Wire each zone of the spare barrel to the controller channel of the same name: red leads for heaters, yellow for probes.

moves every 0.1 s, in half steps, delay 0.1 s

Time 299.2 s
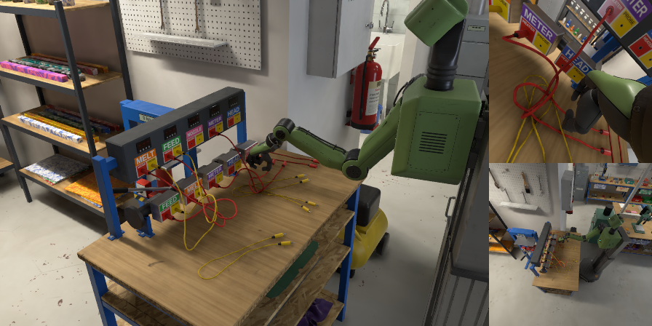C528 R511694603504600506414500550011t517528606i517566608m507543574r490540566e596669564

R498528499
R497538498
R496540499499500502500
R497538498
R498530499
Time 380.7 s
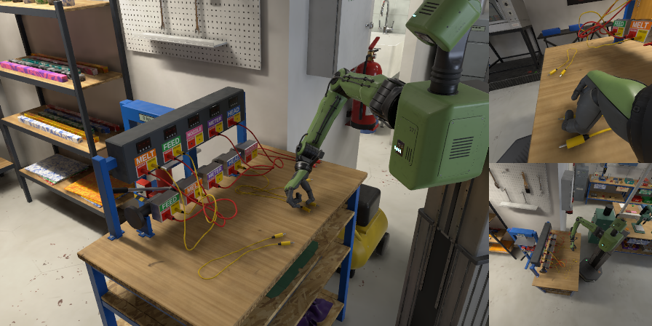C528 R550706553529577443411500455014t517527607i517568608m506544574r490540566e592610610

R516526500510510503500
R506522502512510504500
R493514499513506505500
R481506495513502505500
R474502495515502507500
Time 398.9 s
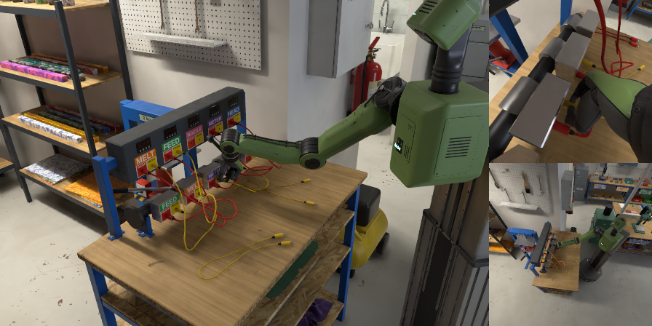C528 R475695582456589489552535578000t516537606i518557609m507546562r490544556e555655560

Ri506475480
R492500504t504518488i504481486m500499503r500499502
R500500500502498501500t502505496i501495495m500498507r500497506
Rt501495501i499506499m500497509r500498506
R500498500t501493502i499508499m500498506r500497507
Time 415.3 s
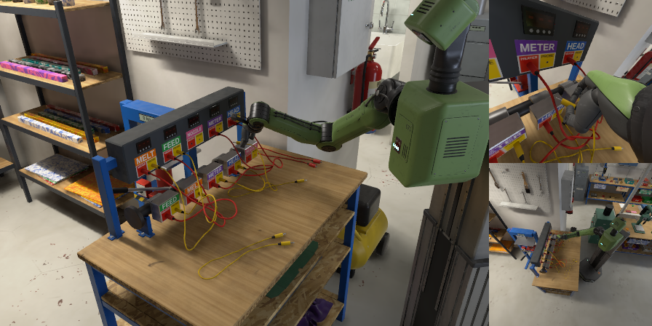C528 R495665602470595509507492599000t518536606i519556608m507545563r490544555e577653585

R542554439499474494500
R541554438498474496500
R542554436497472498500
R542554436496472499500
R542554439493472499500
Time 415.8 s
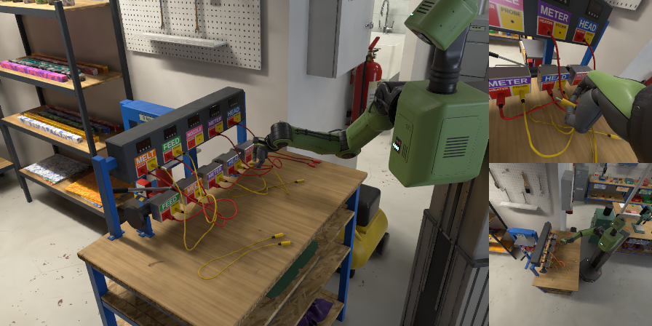C528 R508680584472596503479491597000t518536606i519556608m507545563r490544555e593660585

R540556440492470501500
R538560441492466501500
R536564444490464503500
R527572455491462505500
R516576470492464507500t501522486
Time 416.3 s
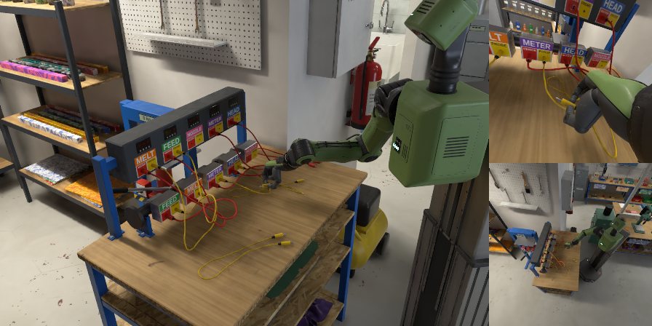C528 R519696569472595488452497588000t518536606i519556608m507545563r490544555e611663584

R508572483493476502500
R502560494494490498500
R501536498
hold
hold
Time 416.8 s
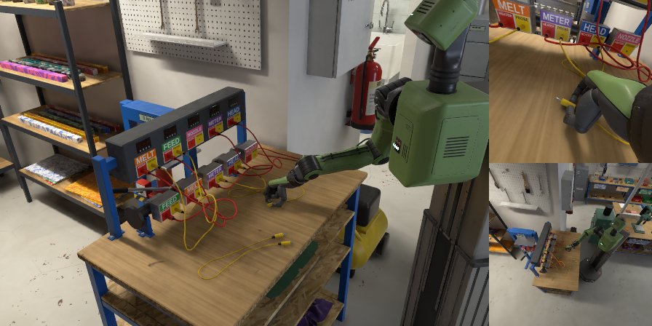C528 R521711564473594478437500578000t518536606i519556608m507545563r490544555e620665581

R500500500
Rt500517490i505481485
Rt500506497i502492496
Rt500499500i500501500
Rt501498500i500502500
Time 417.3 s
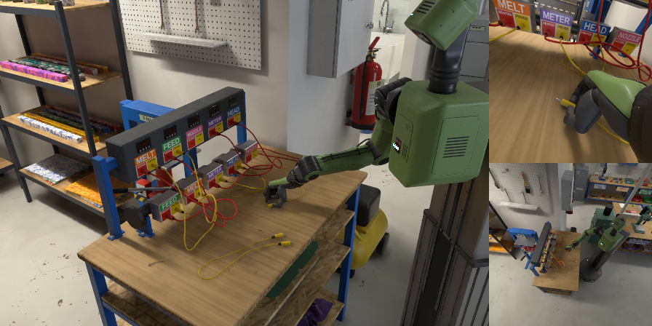C528 R521712564474594478437500578000t518536606i519556608m507545563r490544555e620665581

Rt500497500i499504500
Rt500496501i499504500
Rt499493501i498508499m500499505r500498504
Rt499496500i499506499m500499506r500499505
Rt500499499i500503499m500500506r500499505
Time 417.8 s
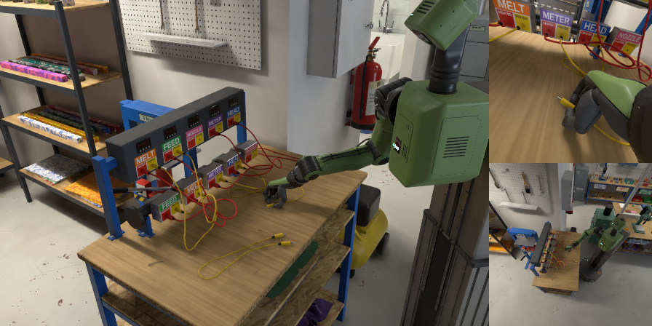C528 R521712564474594478437500578008t518530607i518562608m507545564r490543556e620665581

Rt500501499m500500506r500499506
Rm500500505
Rm500499504r500499504
Rr500499502
Rr500499502
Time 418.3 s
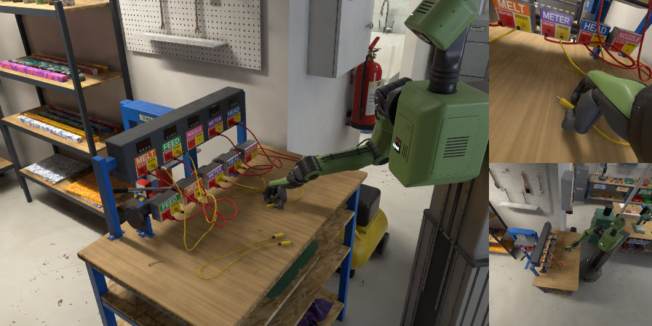C528 R521712564473594478437500578010t518529606i518565607m507544573r490541564e620665581

hold
R500496500
R499486502502500501500
R499474502
R497468500503502502500
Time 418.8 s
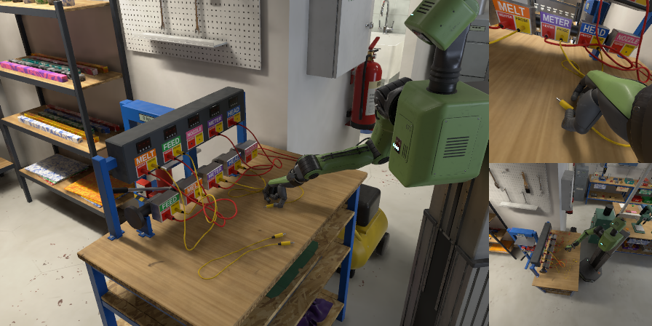C528 R521710564473594479438499578010t518529606i518565607m507543574r490540566e620664581

R497468500
hold
R500494500500500500500
hold
hold
R501508496491500508500t500499500i500501500
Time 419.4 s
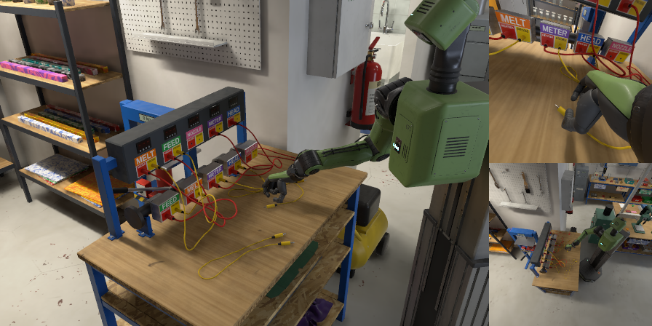C528 R521705565472594481438497579010t518529606i518565607m507543574r490540566e619662584

R502516494482498516500
R505524494478496518500
R505528494478496516500
R502528494485496509500
R501524496495496503500
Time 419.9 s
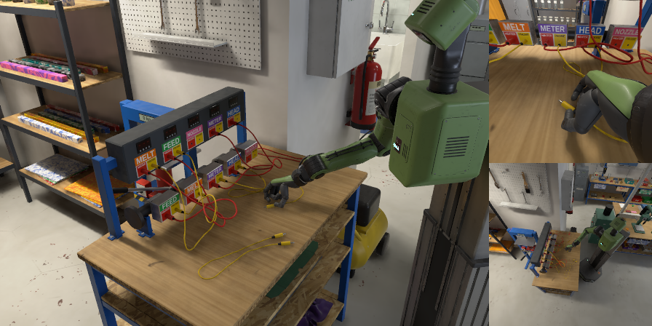C528 R521710563461586466437502577011t518528606i518566607m507543574r490540566e624659587

R500514497
hold
hold
Rt500505500i500496501
hold
Ri500496500
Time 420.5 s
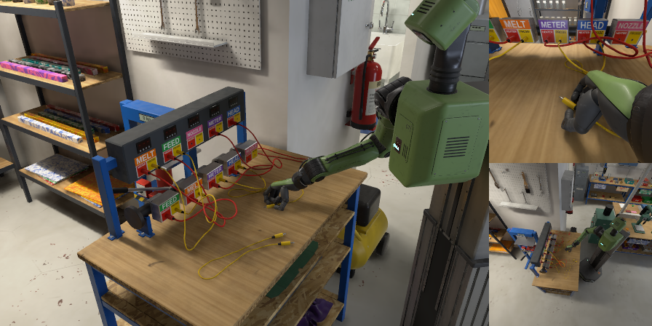C528 R521712562461585465435502576010t518529606i518565607m507543574r490540566e625660586

Ri501495500
Rt500501500
Rt499502500i500496500
Rt500500499i500498499
Rt501506496i501493496m500500498r500500497
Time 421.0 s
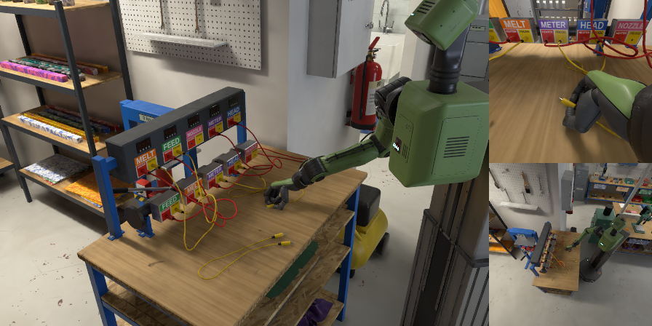C528 R521712562461585465435502576003t518533606i519559608m507543574r490540566e625660586

Rt502512493i502489493m500500497
Ri502488494m500500497r500500497
R497492500t501510496i502490495m500500497r500500497
R493476502500504503500t501508497i502491496m500500497r500500497
R491464505499506504500t501507498i502493497m500500497r500500497
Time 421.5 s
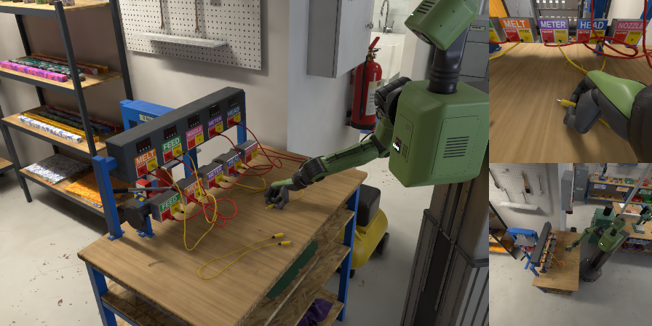C528 R521712562461585465436502576000t518535605i519557607m507543570r490540563e625660586

R489464507499506504500t501504498i501494497m500500497r500500497
R492474507m500500497
R496486502m500500497r500501497
Rt501506498i501493497m500500497
hold
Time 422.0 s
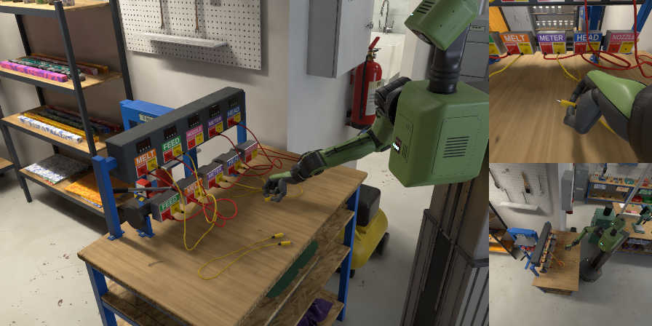C528 R519705564458584466438501579000t518535605i519557608m507543565r490540558e623656590

Rm500501498r500501499
R498484503504504498500t501510495i501490494m500502499r500502499
R497456508511508496500t502511494i502489493
R488430519515516497500t502512494
R474418536518528496500
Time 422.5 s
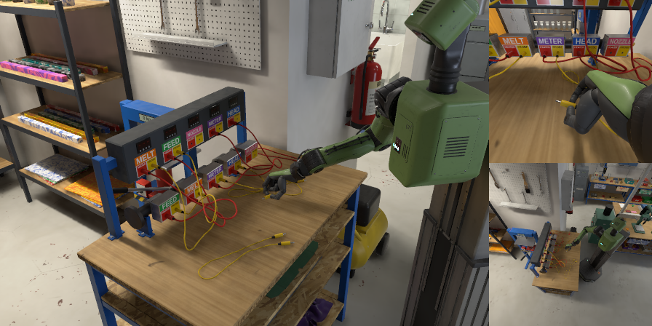C528 R518701565458586470441499580001t517535605i518557608m507545563r490543556e621655591

R464414553517536498500t502514493i501486491
R460414565516542500500t502517491i501484489
R461418576512548501500t503519489i502482487
R466422583506552502500t504521487i503480485
R469428582502554504500t505523485i505478483
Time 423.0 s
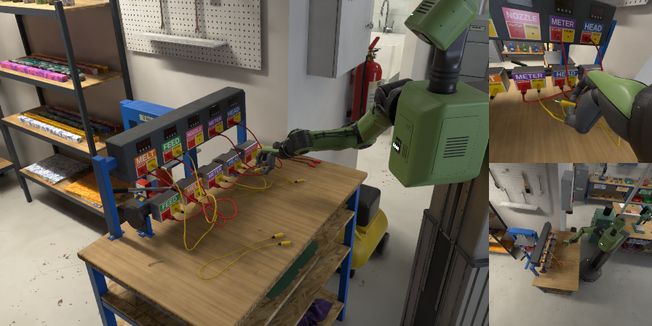C528 R510679580454588497470488595000t517536606i519557608m507545563r490543556e604654593

R467432581496556505500t505524484i506477482
R463440580491556505500
R457446578486554505500t504524484
R448458573481550505500
R441470568475548506500
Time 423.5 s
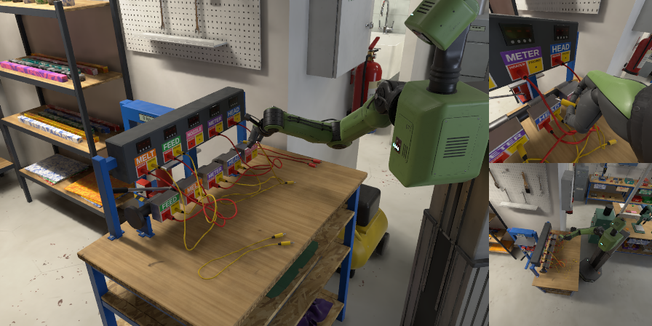C528 R499662601454587515520493598000t517536606i519556608m507545563r490543556e582651589

R439482559471542505500
R440492547469534501500
R450498535471524498500
R464500520477516494500
R480502510484508495500
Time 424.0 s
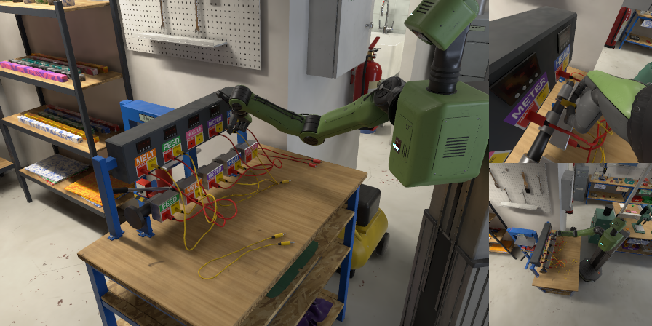C528 R484658614458590508552517584000t517536606i518557608m507545563r490543556e558642581

R492500504
Rt503522485i505479484
Rt503518488i504482487m500500499r500501499
Rt502514492i503486491m500501498r500501498
Rt502511494i502488493m500500499
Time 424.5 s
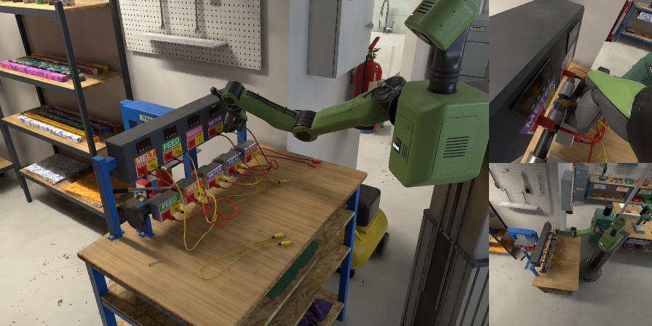C528 R482658616460592502556522580000t517536606i519557608m507545563r490543556e553638579

Rr499500500
Rr500500501
hold
hold
Rt505512493i495491494m500500501
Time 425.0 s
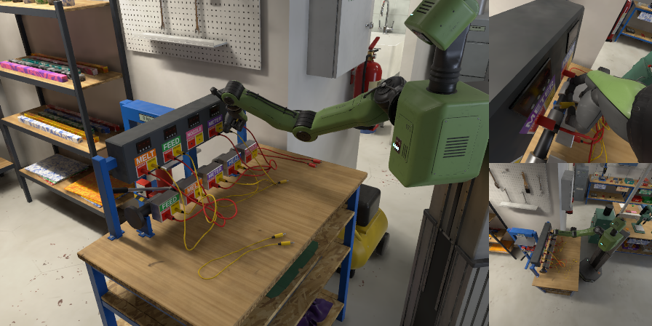C528 R481658616460592503555522580000t515536606i526554607m507545562r490544555e553638579

R502494497504496501500
R507484495510490503500
R511476489518480504500
R517472478522472504500t506513492i494490493r500499500
R522480462524464501500
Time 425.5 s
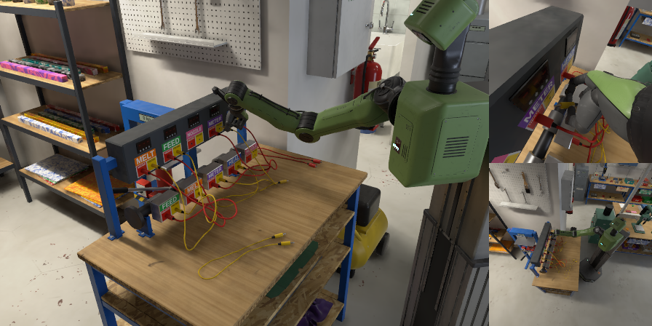C528 R482656615459591505551519584000t515536606i527554607m507545562r490544555e557640581

R523494447524460498500
R528512435521458493500t506514491i496488492
R532528426516456490500t506517489i497486490
R537544420511458486500t507519487i499484489
R542556421506460482500t506521485i501482487
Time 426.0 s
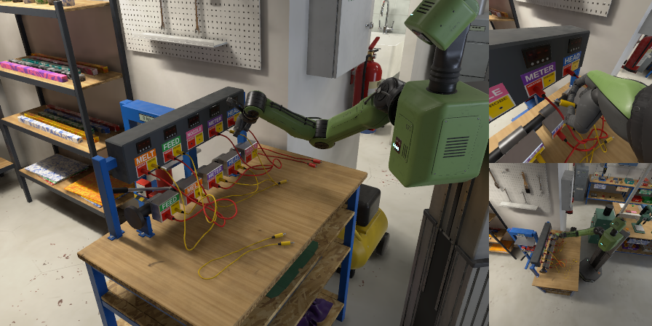C528 R490656601458590508515498599000t518536606i522556608m507545562r490543555e570649584

R541562425503464480500t504523484i503480486
R541568428499468479500t503525483i505479485
R541572431496472476500t502523484i505480486
R542574434493474477500t502519487i504483489m500500499r500501499
R542574434492476478500t501515491i503487492m500500498
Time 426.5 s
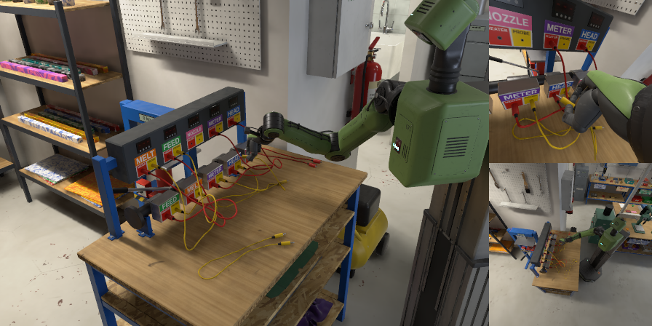C528 R502673581473596499482496598000t521537606i518556608m507545562r490543555e582661580

R543574435490476480500t500512493i502490494m500500499
R544576438490478480500
R543580442489478479500m500500501r500500501
R531582453489480481500
R516584470492482484500
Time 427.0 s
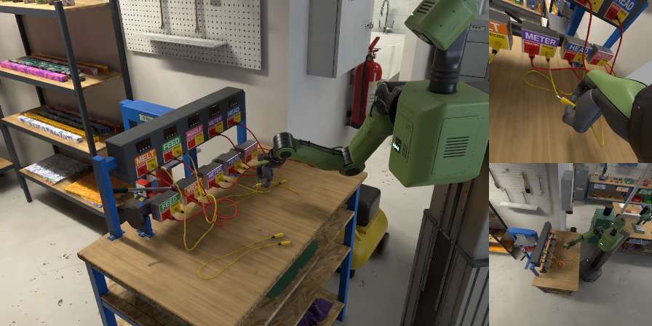C528 R513691566491599489464507593000t521536606i518557608m507545561r490544554e593670570

R502578484494486488500
R493570492495490491500t500513492i502488493m500500501r500499500
R492548497497492495500t499516491i503484490
R497522498t499518489i503482487
Ri501482488
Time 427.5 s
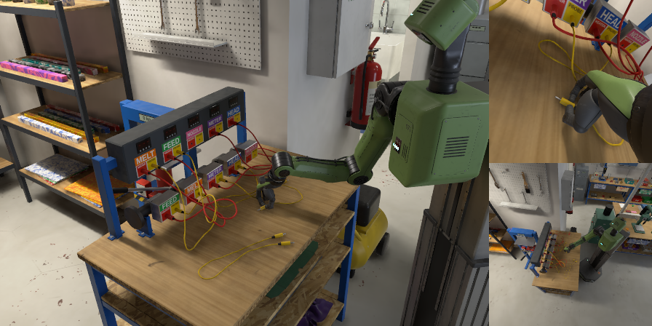C528 R516711560506598483452518586000t519536606i521557609m507545563r490543555e597674563

Rt502518489i502482488
R502504501t503520487i504480486
Rt503522485i504478484
Rt504524483i505477482
hold
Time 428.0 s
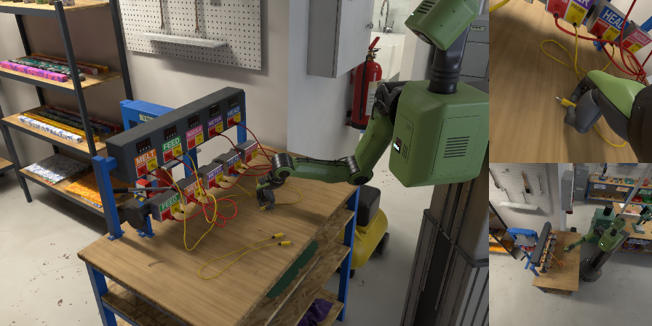C528 R516712560505598483452518586000t517536606i519556608m507545563r490543555e597675563

R500500500500500500500
hold
hold
hold
R500500500
hold
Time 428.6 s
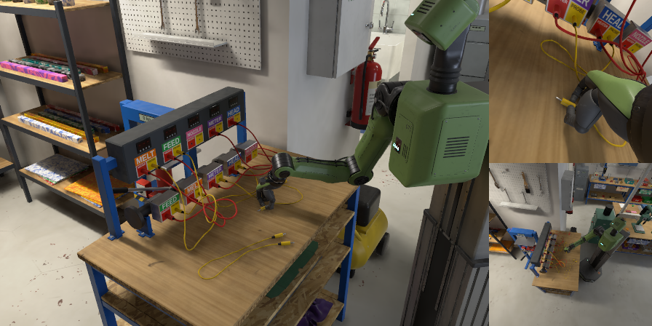C528 R516711560505598483451518586000t518537606i519557608m507545563r490543555e597675563

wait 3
Rt502516490i503484488m500499503r500499503
Rt501503498i501498496m500499506r500498507
Rt500493501i499508500m500498508r500499507
Rt500491501i499509499m500500506r500499506
Rt500491502i498508501m500500506r500499505
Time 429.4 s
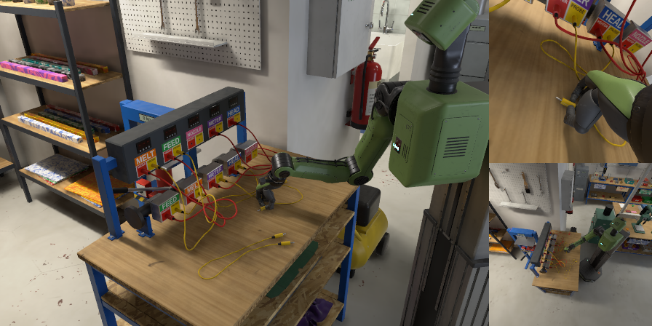C528 R516711560505598483452518586001t518535606i519559607m507544568r490541561e597675563

Rt500496500i499504500
Rt500500499
R500502500500500503500t500501499
R502504501498502516500
R502506501495500529500
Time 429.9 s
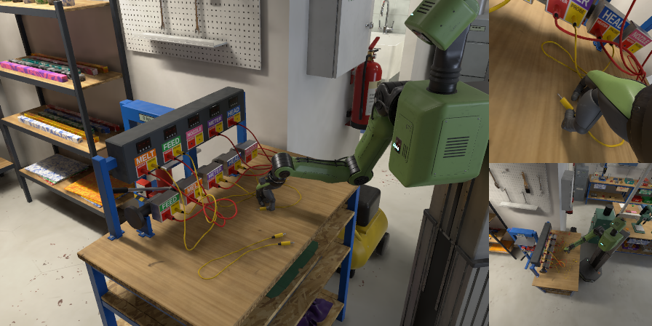C528 R516711560505598483452518586011t518528606i518566607m507544574r490540566e597675564

R503506500493498538500i499500501
R503506500490494543500
R501506498488490541500i499500502
R498504499487488536500
R498504499489486530500
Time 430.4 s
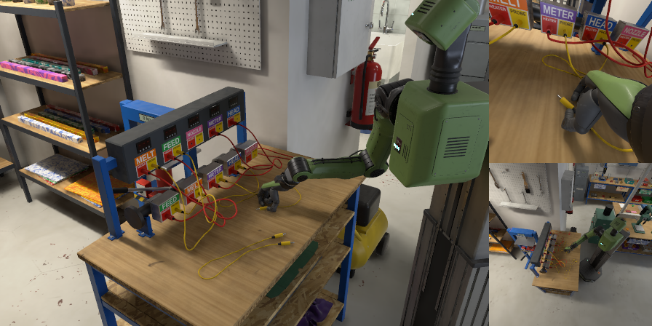C528 R515712560474593476445506583011t518528606i518565607m507544574r490540566e613671572

R500506497493486522500
R500504497496492512500
hold
R498504499
hold
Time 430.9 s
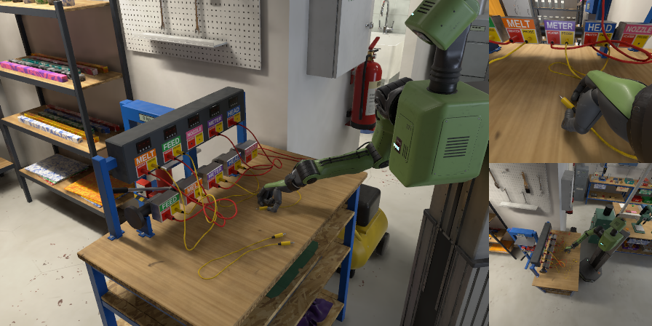C528 R515712560462586468437501578011t518528606i517565608m507544574r490540566e620667578

hold
R497506490500496500500i499500500
R498508480500494500500
R499506472500494500500
R501506466500494497500
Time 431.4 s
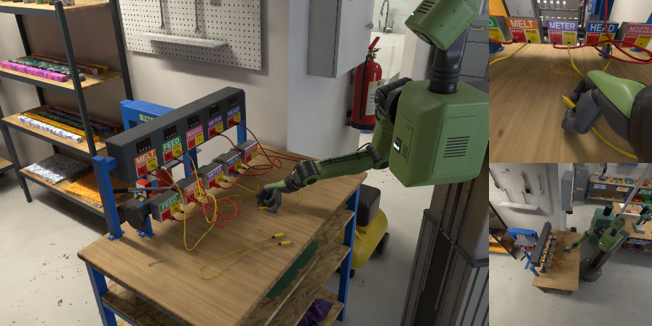C528 R514712558462586467435501576010t518528606i517565608m507544574r490540566e620667577

R504506465500492497500
R507506465498492499500
R506506469498494499500
R504506475498496499500
R502506484
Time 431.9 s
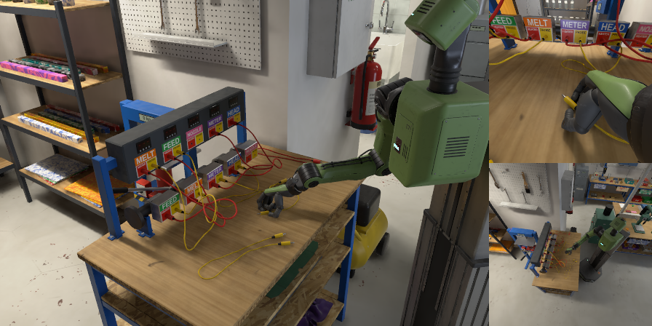C528 R515712550465586464431501572011t518528606i517565608m507544574r490540566e621671571

hold
Ri500500501
hold
hold
R501508498497508495500
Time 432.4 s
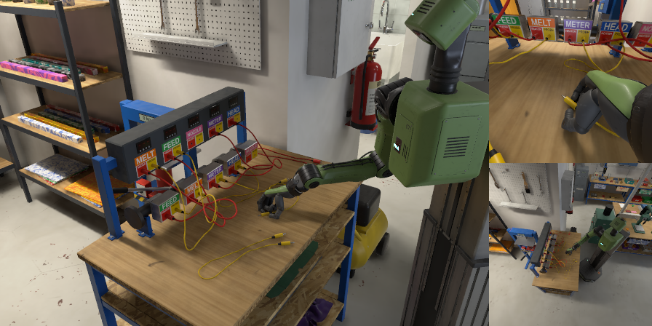C528 R515712549465586464430502572011t518528606i518565608m507544574r490540566e621672570

R502508501494518488500
R502508501491522485500i499500501
R504510501493520487500
R504510501
hold
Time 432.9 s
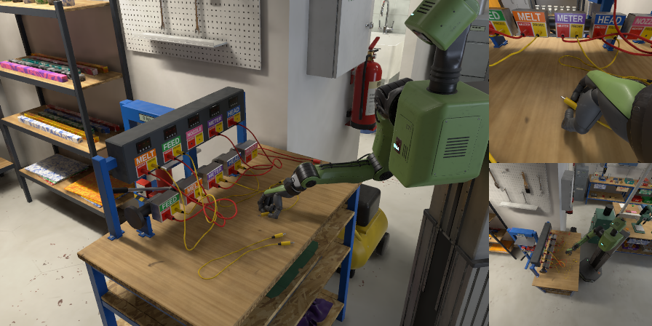C528 R515712549467587464440510579010t518528606i518564607m507544574r490540566e618673567

R504510501498502496500
Ri499503502
hold
R503510500500500497500i498503502
R503512500504494498500i498504502
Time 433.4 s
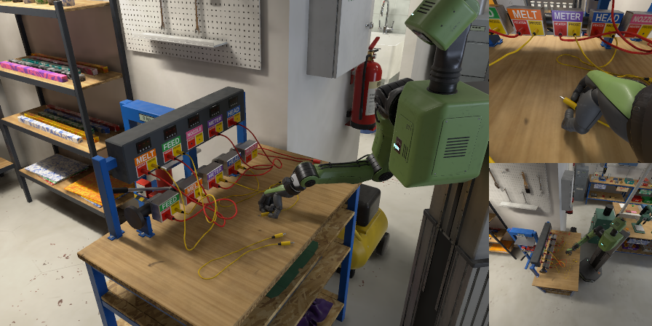C528 R515712549467587464442511580010t518528606i518563607m507544574r490540566e618673567

R503514502506490499500i498504503
R503514502507488501500
R503514502507488501500
R502514501i498505503
Ri498506504
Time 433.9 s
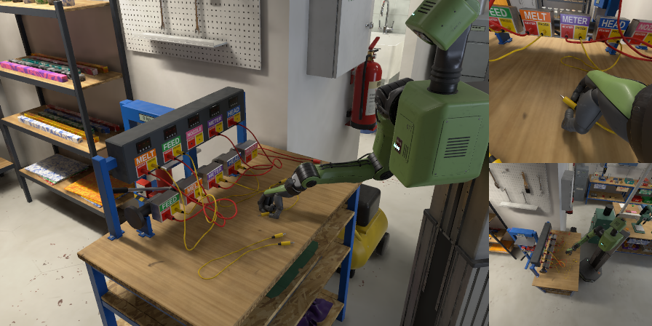C528 R516712549469589466434505575009t518528606i518563607m507544574r490540566e619673568

R502512501500500497500
Ri498507504
hold
Rt500504500i499500503
Rt500505500i500497501
Ri500496501
R501514498t500503500i501496501
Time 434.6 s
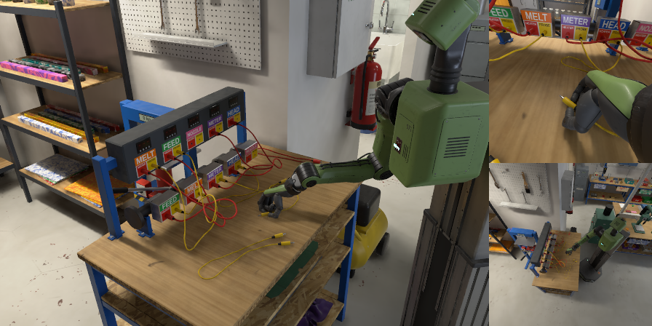C528 R515712550469589467434505575005t518532606i518561607m507544574r490540566e619673568

Rt500502500i500496501
Rt500501499i500499500
Rt501506496i501495497m500500497r500500497
Rt502512493i502490494
R503508500t502512494i502489495m500500497r500500497
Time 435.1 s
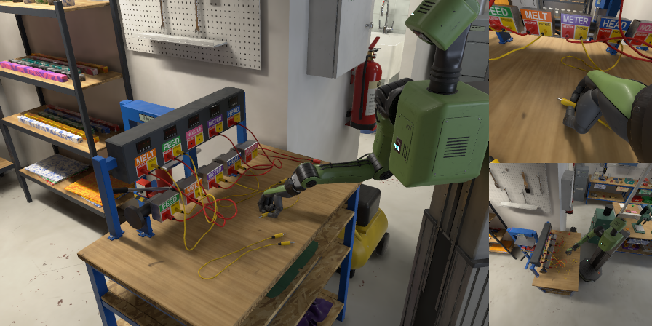C528 R515713549469589467434505575001t518535605i519558605m507544573r490540565e619673568

R500498497500502497500t502512495i502488496m500500497r500500497
R497484495m500500497r500500497
R489470491500502500500t501513494i500487493m500500497r500500497
R489462491500504500500t502509496i497491495m500500497r500500497
R491466493t502505498i495495498m500500497
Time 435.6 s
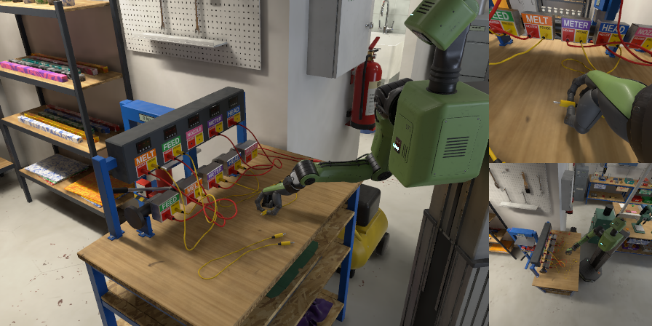C528 R514708549469589467435505576000t516536605i524556607m507544568r490540560e617673568

R492474494501502498500m500500497r500501497
R495484496i499495497m500500497
Rt502506497i501495497m500500497
Rm500501498r500501499
hold
